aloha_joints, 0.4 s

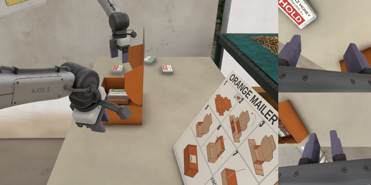R joints 46 64 -86 124 58 -47 72, 355 -217 140, 13 42 -90, -13 -89 -44, 24. L joints 33 78 -78 120 56 -60 95, 298 404 106, 0 0 -100, 71 -70 0, 86. Torso joints 487. Base. Camera 527 -798 539, -10 88 -46, 99 11 1
[0.581, 1.365, -1.356, 2.089, 0.974, -1.039, 1.665, 0.91, 0.804, 1.109, -1.495, 2.156, 1.018, -0.814, 1.253, 0.25, 0.487, 0.000, 0.000, 0.000]

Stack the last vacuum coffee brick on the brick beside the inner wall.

[0.657, 1.373, -1.336, 1.723, 1.257, -0.951, 1.458, 0.91, 0.803, 1.107, -1.496, 2.153, 1.017, -0.813, 1.252, 0.25, 0.488, 0.000, 0.000, 0.000]
